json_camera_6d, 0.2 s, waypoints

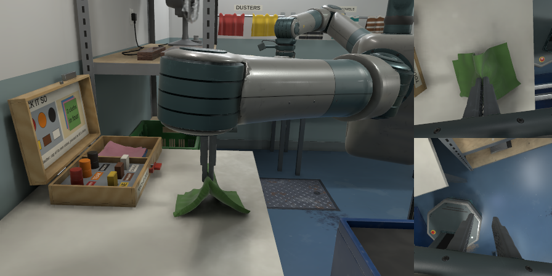R 272 -133 1294, -1 95 31, 46 -27 85, 40. L 2 91 845, -2 95 31, 100 3 -3, 3. Base. Camera 426, 1 -95 -31
{"right": {"position": [0.272, -0.133, 1.294], "rotation": [-0.887, -0.153, 0.436, 0.461, -0.266, 0.846], "gripper": 0.040}, "left": {"position": [0.002, 0.091, 0.845], "rotation": [0.038, -0.312, 0.949, 0.999, 0.029, -0.030], "gripper": 0.003}, "base": [0.000, 0.000, 0.000]}

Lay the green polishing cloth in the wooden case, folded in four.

{"right": {"position": [0.272, -0.133, 1.294], "rotation": [-0.887, -0.153, 0.436, 0.461, -0.265, 0.847], "gripper": 0.040}, "left": {"position": [0.003, 0.062, 0.835], "rotation": [0.038, -0.309, 0.950, 0.999, 0.025, -0.032], "gripper": 0.005}, "base": [0.000, 0.000, 0.000]}
